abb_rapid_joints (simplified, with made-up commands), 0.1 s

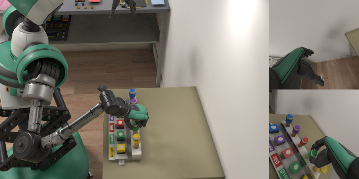R joints -30 49 77 123 85 -84 -11, 354 -502 90, 3 0 -100, 100 9 3, 20, tips 15 28 124, 24 63 125, 6 62 125, -10 43 56, -22 42 51. L joints 135 21 -79 96 83 -98 73, 513 -16 288, 0 0 -100, -100 0 0, 96, tips 15 12 123, 21 -106 124, 4 -106 125, -13 -107 122, -28 -104 102. Torso joints 131. Base. Camera 27 -1178 960, 32 67 -67, 91 -42 1
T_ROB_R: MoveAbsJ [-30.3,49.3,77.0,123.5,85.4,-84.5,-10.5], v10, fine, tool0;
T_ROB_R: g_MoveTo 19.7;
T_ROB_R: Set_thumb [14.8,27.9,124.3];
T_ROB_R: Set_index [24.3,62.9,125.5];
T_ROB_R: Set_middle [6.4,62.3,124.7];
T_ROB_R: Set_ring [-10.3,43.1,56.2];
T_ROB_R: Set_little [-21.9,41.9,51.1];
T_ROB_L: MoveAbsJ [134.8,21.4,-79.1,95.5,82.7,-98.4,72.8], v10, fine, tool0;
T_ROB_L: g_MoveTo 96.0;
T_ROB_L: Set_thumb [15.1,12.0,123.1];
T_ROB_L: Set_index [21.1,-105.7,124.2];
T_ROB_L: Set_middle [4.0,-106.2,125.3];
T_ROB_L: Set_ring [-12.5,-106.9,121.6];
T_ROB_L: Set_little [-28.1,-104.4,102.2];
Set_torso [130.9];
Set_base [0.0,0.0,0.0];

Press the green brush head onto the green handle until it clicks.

T_ROB_R: MoveAbsJ [-30.3,49.4,76.9,123.4,85.3,-84.5,-10.5], v10, fine, tool0;
T_ROB_R: g_MoveTo 6.3;
T_ROB_R: Set_thumb [14.8,27.9,123.3];
T_ROB_R: Set_index [23.3,63.0,125.5];
T_ROB_R: Set_middle [6.4,61.3,124.7];
T_ROB_R: Set_ring [-10.7,42.6,55.7];
T_ROB_R: Set_little [-21.4,41.6,51.5];
T_ROB_L: MoveAbsJ [134.7,21.4,-79.2,95.5,82.7,-98.3,72.8], v10, fine, tool0;
Set_base [0.1,0.0,0.0];
